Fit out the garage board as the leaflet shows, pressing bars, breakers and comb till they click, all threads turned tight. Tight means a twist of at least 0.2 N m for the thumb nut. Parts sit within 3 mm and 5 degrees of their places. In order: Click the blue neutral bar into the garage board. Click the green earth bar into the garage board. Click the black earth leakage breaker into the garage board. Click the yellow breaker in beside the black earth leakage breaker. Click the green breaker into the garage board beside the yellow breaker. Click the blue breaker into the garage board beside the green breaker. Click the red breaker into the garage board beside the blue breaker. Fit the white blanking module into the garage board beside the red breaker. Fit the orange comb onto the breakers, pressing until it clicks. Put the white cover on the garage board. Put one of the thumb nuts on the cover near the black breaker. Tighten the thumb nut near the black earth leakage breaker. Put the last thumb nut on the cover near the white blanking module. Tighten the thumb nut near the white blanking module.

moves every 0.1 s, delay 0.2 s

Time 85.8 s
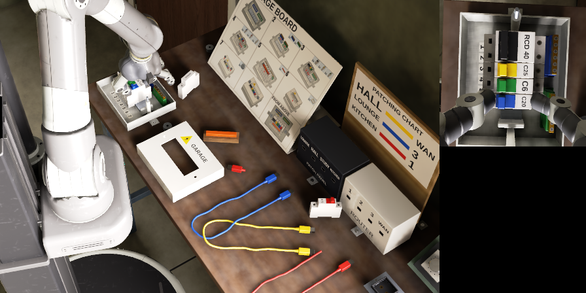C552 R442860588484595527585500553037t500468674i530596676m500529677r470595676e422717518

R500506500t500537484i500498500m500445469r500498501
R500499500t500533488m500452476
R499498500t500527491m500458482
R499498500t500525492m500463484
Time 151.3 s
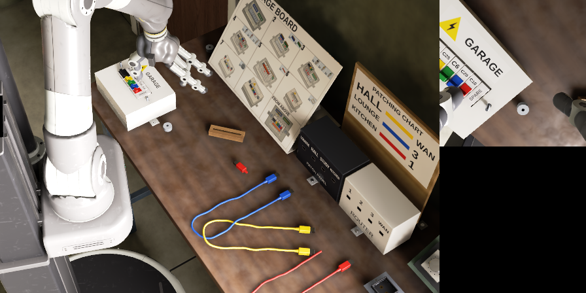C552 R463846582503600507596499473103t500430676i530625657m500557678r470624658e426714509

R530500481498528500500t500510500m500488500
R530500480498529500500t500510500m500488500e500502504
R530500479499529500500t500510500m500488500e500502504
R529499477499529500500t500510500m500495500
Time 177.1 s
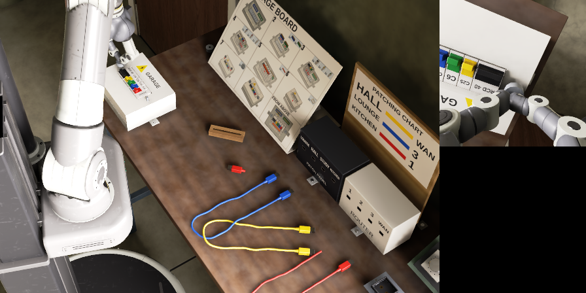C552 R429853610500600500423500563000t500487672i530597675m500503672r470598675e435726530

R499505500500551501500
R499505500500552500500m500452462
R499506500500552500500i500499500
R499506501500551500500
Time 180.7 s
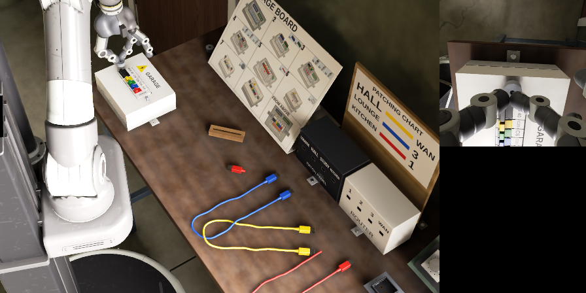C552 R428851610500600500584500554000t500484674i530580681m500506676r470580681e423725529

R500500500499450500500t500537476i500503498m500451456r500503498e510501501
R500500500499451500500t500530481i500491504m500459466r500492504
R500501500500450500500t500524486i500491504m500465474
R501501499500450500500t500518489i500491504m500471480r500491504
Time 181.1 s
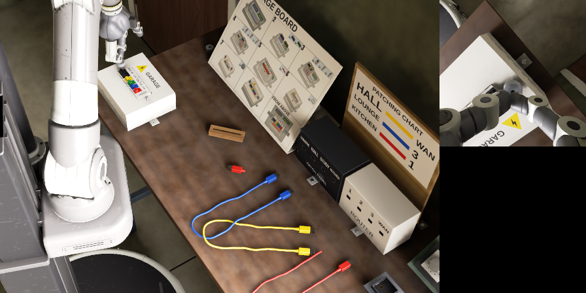C552 R428851610501600500512500599000t500488672i530604671m500504674r470605671e428725529

R500500499500450500500t500513493i500491504m500478486r500491504
R499500500499450500500t500507496i500491504m500486492r500491504
R500500500499450500500t500502498i500491503m500495497r500491503
R500500500500450501500t500496501i500491503m500503502r500491503
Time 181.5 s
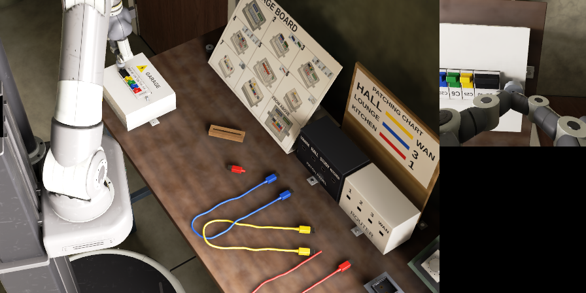C552 R428851610501600500438500579000t500487672i530594676m500504674r470594676e434725529

R500500500500450501500t500493502i500498501m500508504r500497501
R500500500500450500500i500510497r500510496e510503500
R500500500500450500500t500504499i500519492m500494497r500519492
R500501499500450500500t500523490i500519492m500467479r500519491
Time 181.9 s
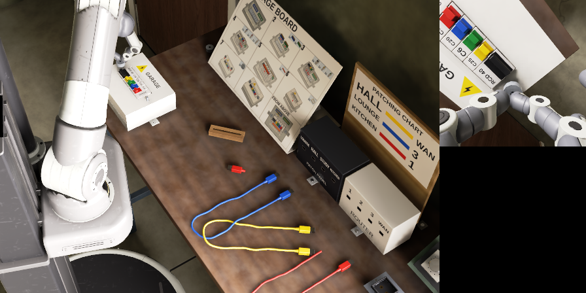C552 R428851610500600500401500512000t500484672i530584680m500507675r470584680e441727529

R501501500500451500500t500537479i500510495m500450459r500510495
R500501500500454500500t500533479i500496502m500457463r500496502
R500506500500471500500t500527484i500491504m500463471r500491504
R500511499500494500500t500521488i500491504m500469478
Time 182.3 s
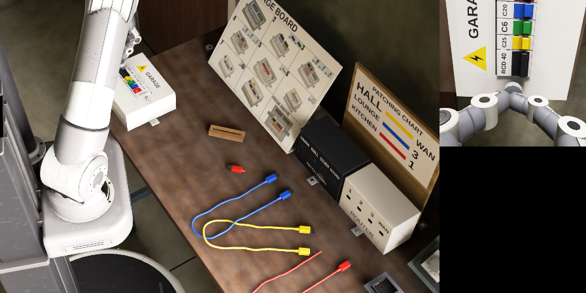C552 R428852610500600500421500439000t500487672i530604672m500503673r470603672e447728529

R500508500500521500500t500515491i500491504m500476484r500491504
R500507499499542500500t500509495i500491504m500483490r500491504
R500507499499551500500t500503498i500491503m500491495r500491503
R500507499500552500500t500498501i500491503m500498500r500491503
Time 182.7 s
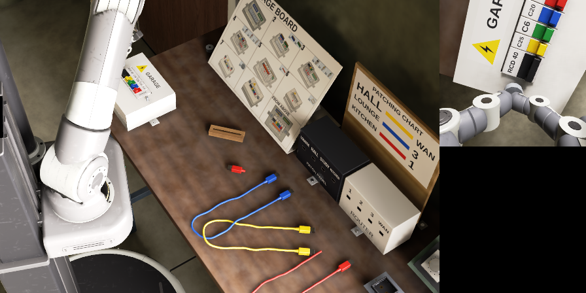C552 R428853610500600501434501425000t500488671i530595676m500504673r470595676e448729530

R500507498500552501500t500492503i500492503m500506504r500491503
R501506498499552501500t500500502i500507497m500496500r500507498
R501506499499552501500t500518493i500516494m500473485r500516494
R501506498500552500500t500535480i500517493m500457466e483498503
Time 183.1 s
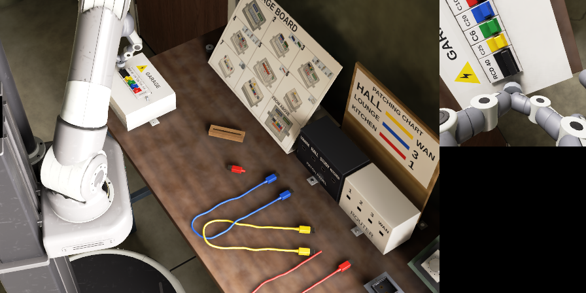C552 R428853610501600501400501500000t500486670i530583680m500505673r470583680e442728530

R501506498500552500500t500536478i500508497m500454462r500508496e483498502
R500506498500551501500t500535479i500500499r500501500e485499503
R499505499500551501500t500535479i500497501m500453463r500498501e486500503
R499505499500552500500r500497501
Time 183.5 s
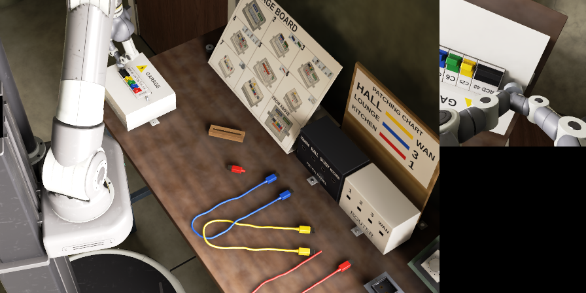C552 R428854610501600500423500563000t500487671i530598675m500503672r470597675e435726530

R499505499500552500500
R499506500500551500500t500535479i500499501m500452462
R499506500500551500500
R499506500500552500500t500536479
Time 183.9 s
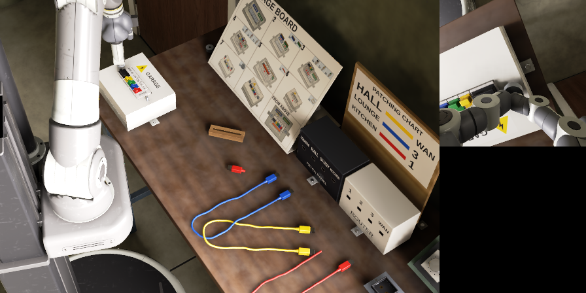C552 R429854610501600500490500599000t500488671i530596675m500503672r470595676e429726530

R499506500500552500500
R500506500500552500500m500451461
R500506501501551500500t500536478
R500506501501551499500r500500501
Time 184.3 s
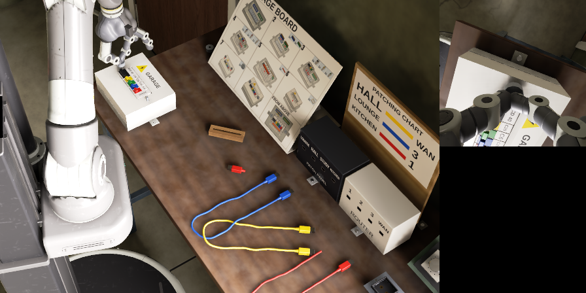C552 R428853609500600499570500571000t500488672i530595676m500504673r470595676e423725531

R500507501500552499500
R501507501500552500500e481505504
R501507501500552500500r500499500
R501507501500552499500
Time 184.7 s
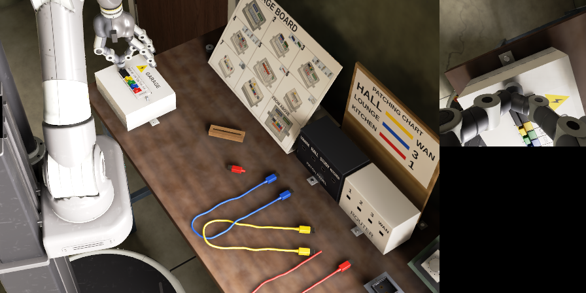C552 R428853609500600500599500512000t500488672i530595676m500504673r470595676e417726531

R501507500500551499500
R501507500500551499500
R502507500499552500500
R502505500499548500500
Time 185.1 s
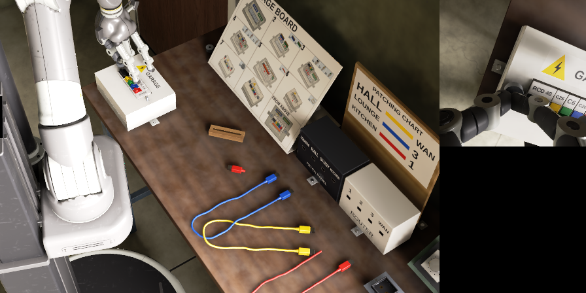C552 R428853610500600500572500431000t500488672i530595676m500504673r470594676e409727531

R501499499500530499500
R501492499500511499500e503495495
R501491500m500450459
Rt500537477
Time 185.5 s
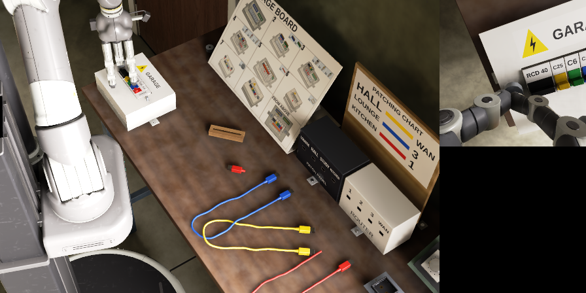C552 R428853610500600500519500402000t500488673i530595676m500504673r470594676e403729532

hold
hold
R500500499500478500500m500450458
R500500499500457500500
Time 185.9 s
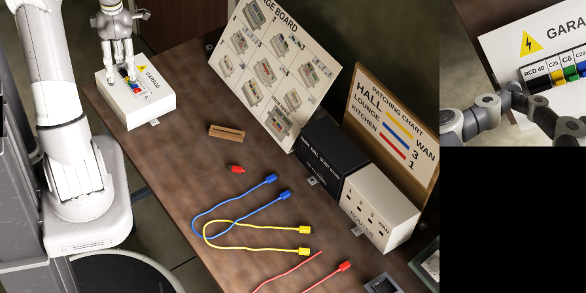C552 R428851610500600500514500401000t500488673i530595676m500504674r470594676e405727531

R501500500500451500500t500534478i500496502m500452461r500496502
R500500500500450500500t500529482i500492503m500458468r500491503
R500500500500449500500t500524486i500491504m500464475r500491503
R500500500499450500500t500519490i500491503m500471482r500491503
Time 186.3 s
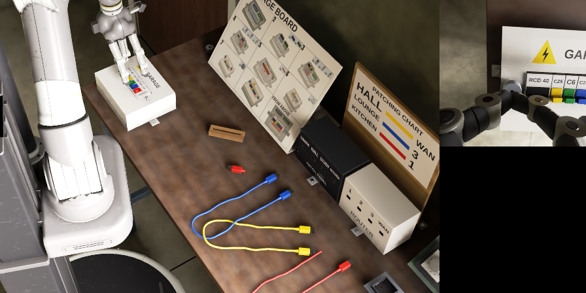C552 R428851610501600500562500422000t500488673i530594677m500504675r470594676e410726530

R500500500499450500500t500513493i500491503m500479488r500491503
R500500500500450501500t500507495i500493502m500487493r500492503
R500500499500450501500t500502498i500493502m500496498r500492502
R500500499500450500500t500496500i500497501m500505502r500498501
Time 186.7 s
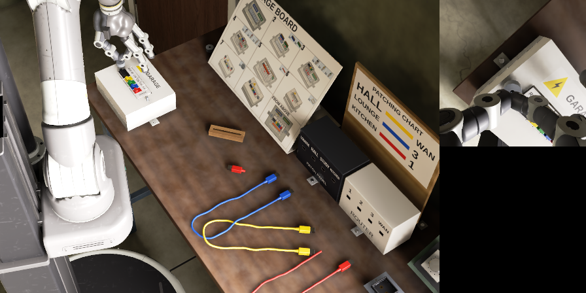C552 R428851610501600500599499489000t500487674i530584681m500504675r470583680e416725530

R500501500500450500500t500496501i500511496m500506503r500513496
R500501500499450500500i500521492m500505502r500522492
R501500500499450500500t500506498i500525489m500492496r500525490
R500500500500450501500t500523489i500519491m500467479r500519491
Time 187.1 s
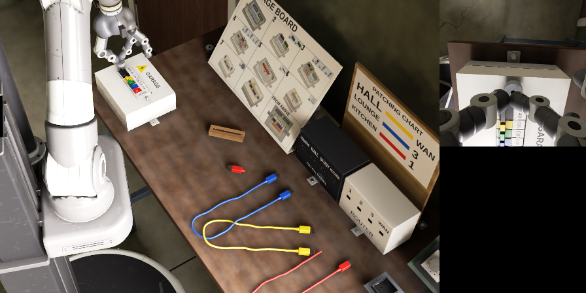C552 R428851610501600500584499554000t500484674i530579682m500506675r470578682e423724529

R500500499500450501500t500536477i500508496m500451459r500508496
R500500499500450500500t500534478i500495503r500496502e510501500
R500500500500451500500t500527483i500491504m500461470r500491504
R500501500500450500500t500521487i500491504m500468477r500491504
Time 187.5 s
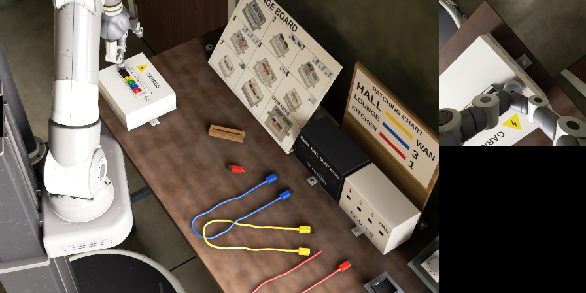C552 R428851610500600500521500598000t500487673i530604672m500504674r470604672e430725529

R501500500500450500500t500516491i500491504m500475483r500491504
R500500500499450500500t500510494i500491504m500482489r500491504
R500500500500450500500t500505497i500491504m500490495r500491504
R500501500500450500500t500499499i500491503m500499499r500491503
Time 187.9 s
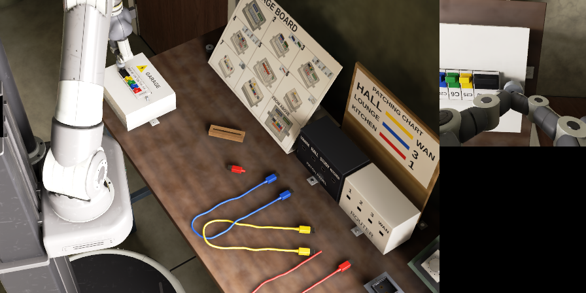C552 R428852610500600500439500579000t500487672i530595676m500504674r470595676e435725529

R500500499500450500500t500494502i500491503m500508504r500491503
R500500500500450500500t500494502i500505498r500504498
R500500500500450500500i500515494r500515494
R500500500500450500500t500513494i500521491m500480489r500521491e510504501
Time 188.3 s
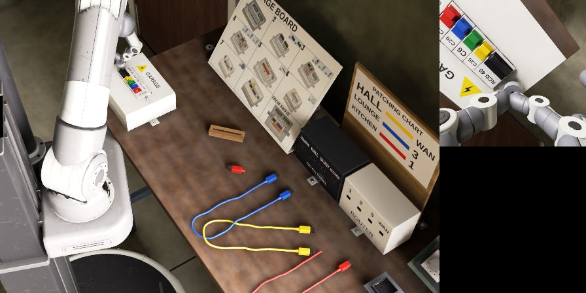C552 R428852610500600500401500512000t500485672i530584680m500506674r470585680e442727529

R500501500500450500500t500530484m500457469
R500501500500454500500t500539476i500505497m500449455r500505498
R501506500500472500500t500532480i500494503m500458464r500493503
R500511499500495500500t500526484i500491504m500463471
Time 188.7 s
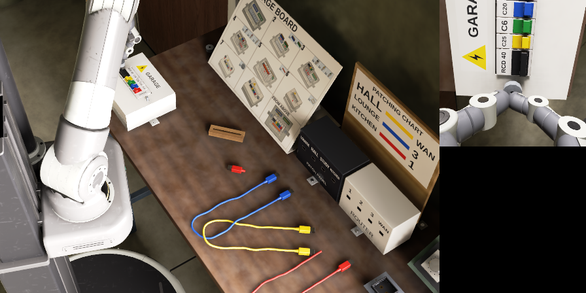C552 R428852610500600500421500439000t500486671i530602673m500503673r470602673e447729529

R499508500500521500500t500520488i500491504m500469478r500491504
R500506500500541500500t500515492i500491504m500477486r500491504
R500506500500550500500t500510495i500491504m500484491r500491504
R500505499500552500500t500514493i500491503m500479488r500491503
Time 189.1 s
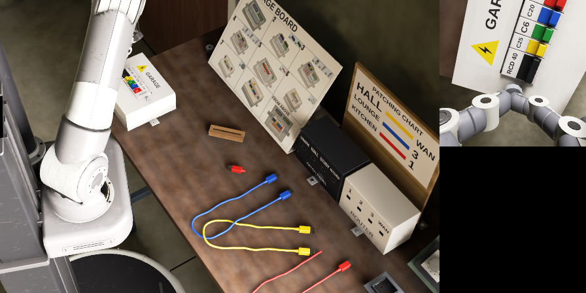C552 R428854610500600500428500430000t500487671i530595676m500503672r470596676e448730530

R500505499500552500500t500529483i500499500m500461470r500499500
R500505500500552500500t500534479i500504498m500455463r500504498
R500505500500551501500t500534480i500507498m500454463r500507498
R500505499500551501500t500534480i500506498
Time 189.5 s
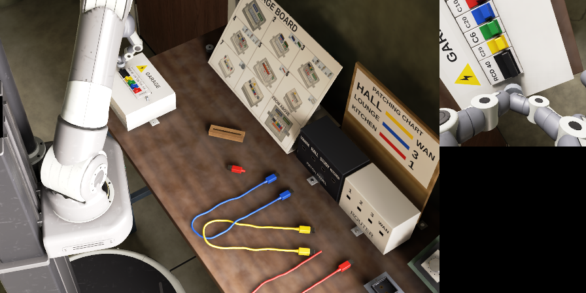C552 R428854610501600501400501500000t500487671i530586679m500503672r470586679e442728530

R500505499500552500500t500534480m500453463r500503499
R499505500500552500500t500534480r500501499e482499503
R499505500500551500500m500452463
R500506500500551500500t500535479m500452462
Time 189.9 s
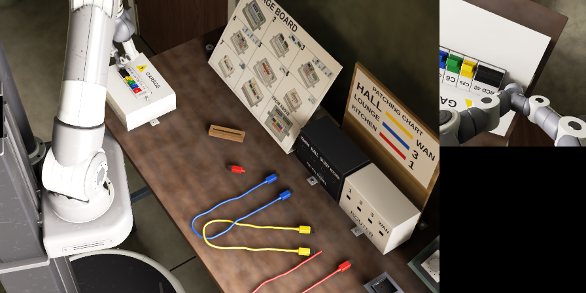C552 R429854610501600500429500571000t500488671i530593677m500504672r470593677e436727530

R500506500500552500500r500501500
R500506500500552500500
R500506500500551500500m500451461
R500506500500551500500t500536479
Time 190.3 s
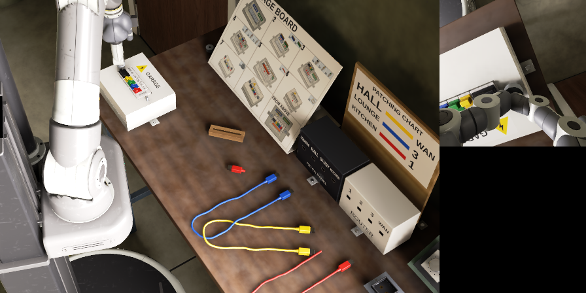C552 R428854610501600500499500600000t500488671i530594677m500504673r470594676e429726530

R500506500500552500500
R500506500500552500500
R501507500500551499500
R501507500500551499500
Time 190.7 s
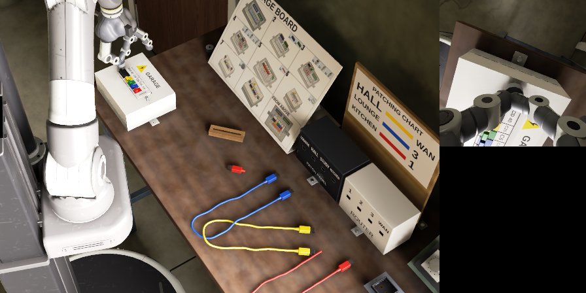C552 R428854610500600500570500571000t500488672i530594677m500504673r470594676e424726531

R501507500500552500500e481503504
R501507500500552500500m500450460
R501507500500552499500
R501507500500551499500
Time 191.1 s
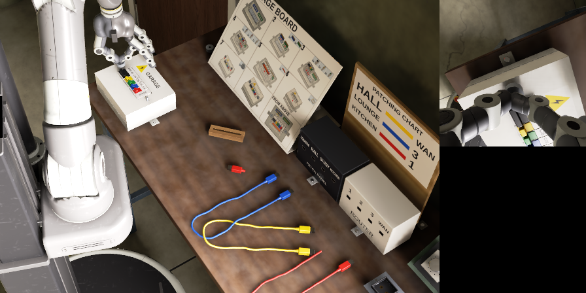C552 R428854610500600500600500501000t500489672i530594677m500504673r470594677e417726531

R502507499499551500500
R502507499499552500500
R501507499500552499500
R501506499500548499500
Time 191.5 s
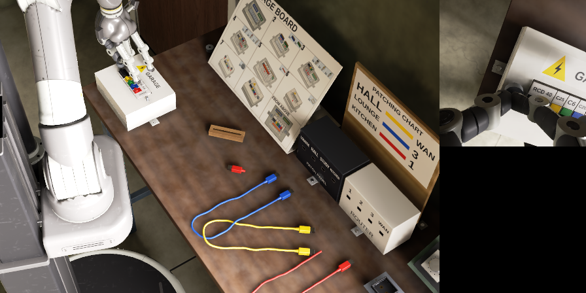C552 R428854610500600500572500431000t500488673i530594677m500504673r470594677e410727532

R501499499499530500500
R501492499e504496496
R501492499t500536477i500501500m500450458e508495495
Re503497498
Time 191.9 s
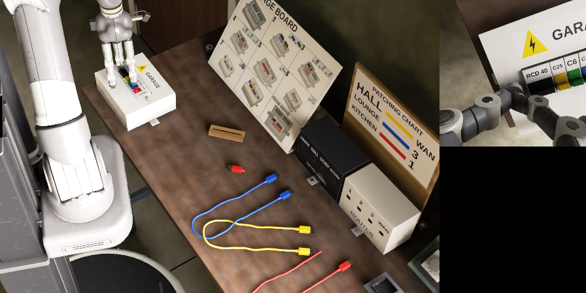C552 R428853610500600500516500401000t500489673i530594677m500504674r470594677e403728532

hold
hold
R500500500500479500500
R500500500500457500500
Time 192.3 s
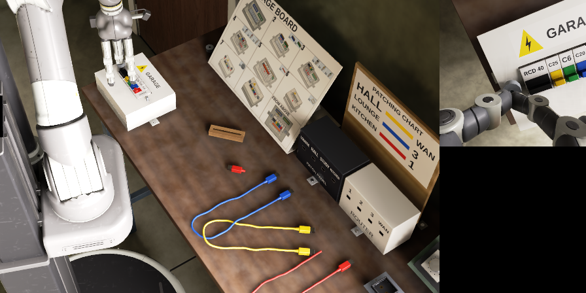C552 R428851610500600500515500401000t500489673i530595677m500504675r470594677e405727531

R500500500500450500500t500532481i500495502m500454464r500494502
R500500500500450500500t500527485i500492503m500460472r500491504
R500500500500450500500t500521488i500491504m500467478r500491503
R500500500500450500500t500516491i500491503m500474484r500491503
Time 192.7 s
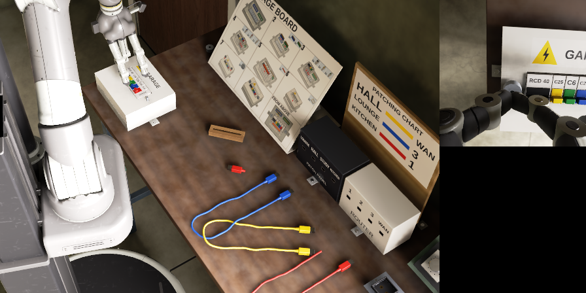C552 R428851610501600500562499422000t500489673i530594677m500504675r470594677e410726530

R500500499500450501500t500510494i500492503m500482490r500492503
R500500499500450501500t500505497i500494502m500491495r500492502
R501500500500450500500t500499500i500494501m500500499r500493502
R500500500500450500500t500496501i500504498m500505502r500505498
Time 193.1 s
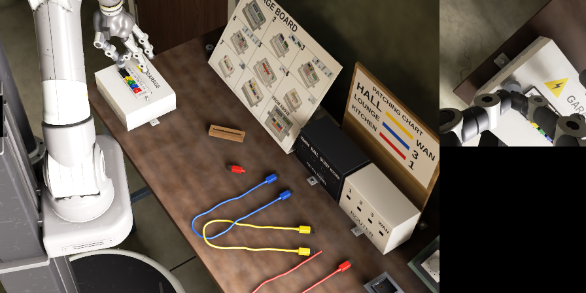C552 R428851610500600500599500488000t500487673i530584681m500504675r470583681e417725530

R500500500499450500500t500496501i500516494m500505502r500518494
R500500500499450500500i500522491r500524491
R500501500500450500500t500514493i500522490m500479488r500523490
R500501499500450500500t500530483i500513493m500458469r500513493
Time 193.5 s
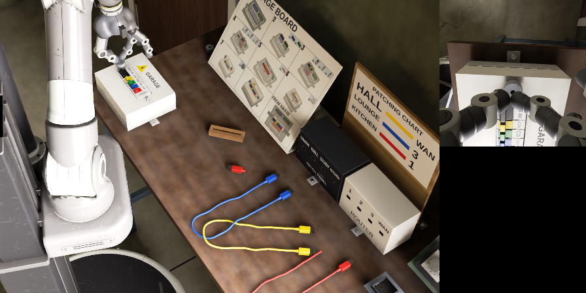C552 R428851610500600500579500562001t500484674i530585680m500508676r470584680e424724530

R500500499500450500500t500537475i500503498m500450456r500503498
R501500500500450500500t500530481i500491504m500458466r500492504e511502500
R501500500499450500500t500524485i500491504m500465474
R499500500499450500500t500518489i500491504m500471480r500491504
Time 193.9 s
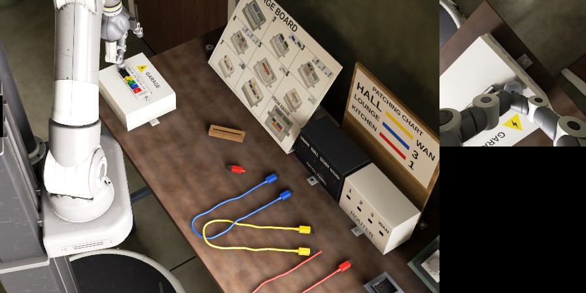C552 R428852610501600500512500599000t500488672i530604671m500504673r470604671e430725529

R500500500500450500500t500513493i500491504m500478487r500491504
R500500499500450501500t500507495i500491504m500486492r500491504
R500500499499450500500t500502498i500491503m500495497r500491503
R501501500500450500500t500497501i500491503m500503502r500491503
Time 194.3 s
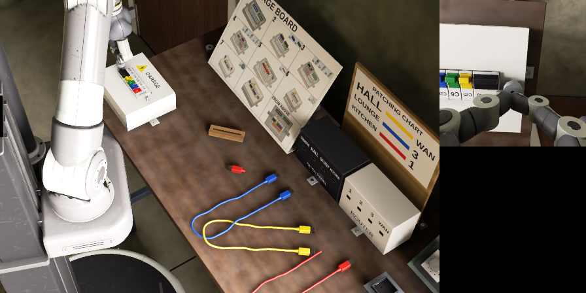C552 R428852610501600500439500579000t500487672i530594676m500504673r470594676e436726529

R500501501500450500500t500494502i500498501m500508504r500497501
R500500500500450500500i500510497r500510496
R500500500500450500500t500504499i500519493m500494498r500519492
R500500499500450500500t500522490i500519492m500468480r500519491e511504500
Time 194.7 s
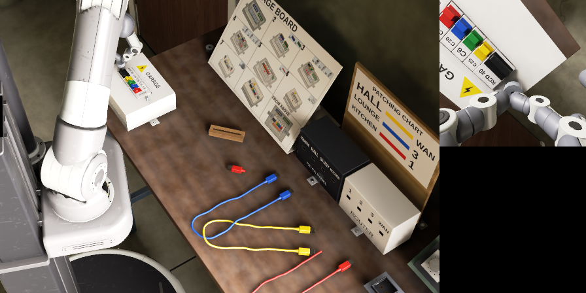C552 R428852610500600500403500522000t500485672i530584679m500506674r470585680e442727529

R500500500500450500500t500537479i500510495m500450459r500510495
R500501500500454500500t500533479i500498501r500496502
R500507500499472500500t500526484i500491504m500463471r500491504
R500511500500494500500t500520488m500469478
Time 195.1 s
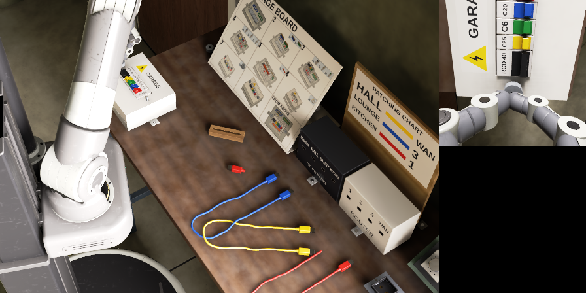C552 R428852610500600500415500447000t500486672i530602673m500503674r470602673e448729529

R500508500500521500500t500515492i500491504m500476484r500491504
R500506500500542500500t500518490i500491504m500471481r500491504
R500506500500550500500t500533479i500494502m500455462r500495502
R500506500500552500500i500499500m500454462r500500501
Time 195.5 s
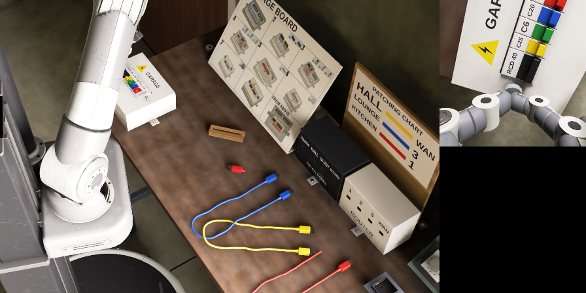C552 R428854610500600500434500425000t500488671i530595676m500504673r470595676e449730530

R500506500500552500500t500534480i500503498r500504499
R500505500500551500500i500505498m500453463r500504498
R500505500500551500500t500534480
R500506500500552500500t500534480m500452462r500502499e483497503
